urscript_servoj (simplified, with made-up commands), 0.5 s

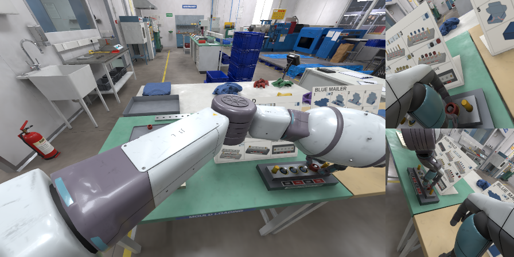R joints 114 63 -75 58 118 -88 -74, 776 -586 1034, 0 1 -100, 35 94 1, 45, tips 21 13 153, 21 103 155, 9 54 93. L joints 113 -13 -93 69 55 -110 127, 723 -288 918, 2 0 -100, -66 -75 -1, 13, tips 22 -35 153, 23 -81 155, 9 -56 79. Torso joints 413. Base. Head 26 39. Camera 221 37 1375, 70 33 -64, 43 -90 0
right: servoj([1.9863, 1.1008, -1.3008, 1.0113, 2.0648, -1.5317, -1.2871])
right: rq_move(159)
right: set_thumb([0.021, 0.013, 0.153])
right: set_index([0.021, 0.103, 0.155])
right: set_middle([0.009, 0.054, 0.093])
left: servoj([1.9790, -0.2219, -1.6147, 1.2115, 0.9657, -1.9268, 2.2108])
left: rq_move(227)
left: set_thumb([0.022, -0.035, 0.153])
left: set_index([0.023, -0.081, 0.155])
left: set_middle([0.009, -0.056, 0.079])
set_torso([0.413])
set_base([0.000, 0.000, 0.0000])
set_head([0.4470, 0.6893])

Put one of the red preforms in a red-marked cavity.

right: servoj([1.9871, 1.1020, -1.3008, 1.0151, 2.0642, -1.5310, -1.2846])
right: rq_move(158)
left: servoj([1.9903, -0.1934, -1.5941, 1.2586, 0.9764, -1.9463, 2.2077])
left: rq_move(191)
left: set_thumb([0.022, -0.022, 0.153])
left: set_index([0.022, -0.094, 0.155])
left: set_middle([0.009, -0.054, 0.088])
set_base([0.000, 0.000, 0.0001])
